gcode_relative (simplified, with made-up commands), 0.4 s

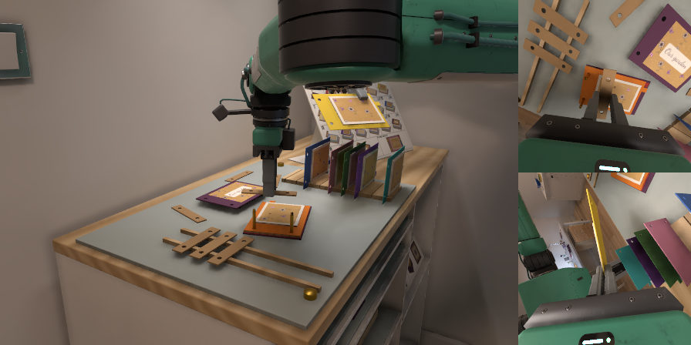R 480 64 231, -68 42 -60, 53 -28 -80, 4. L 526 345 84, 0 0 -100, 48 -88 -1, 21. Base. Camera 94 936 335, 59 -76 -29, -79 -61 0

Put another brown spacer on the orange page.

T1 G91 G1 X-8.2 Y3.8 Z-1.5 A1.5 B2.9 C-2.1 S0.0
T2 G91 G1 X-9.6 Y-9.9 Z1.7 A-0.1 B0.1 C-4.1 S13.2
